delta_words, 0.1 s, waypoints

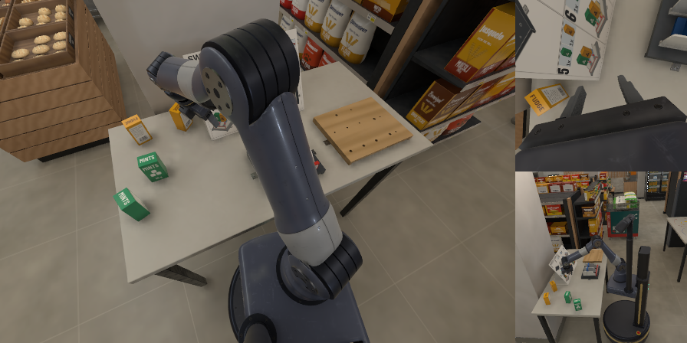R -166 516 522, 21 94 28, 79 1 -61, 62. Base. Head -9 58. Camera 1505, 0 85 52, 100 0 0

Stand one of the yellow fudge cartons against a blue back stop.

R left 53 away 32 tipaway 1 ccw 6 tipright 1 B500500500 E499499
